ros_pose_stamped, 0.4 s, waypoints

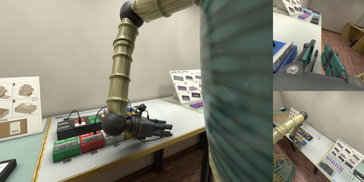R 404 -288 827, -36 -88 -31, -92 38 0, 30. Base. Camera 153 178 1096, 65 -74 -20, -75 -66 -2
pose: {position: {x: 0.4045, y: -0.2885, z: 0.8265}, orientation: {x: 0.449, y: -0.673, z: 0.327, w: 0.489}}
gripper: {position: 0.0298}
base: {forward: 0.0000, left: 0.0000, turn_left: 0.000}

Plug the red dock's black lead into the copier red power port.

pose: {position: {x: 0.4039, y: -0.2910, z: 0.8224}, orientation: {x: 0.446, y: -0.675, z: 0.325, w: 0.490}}
gripper: {position: 0.0179}
base: {forward: 0.0001, left: 0.0000, turn_left: 0.000}
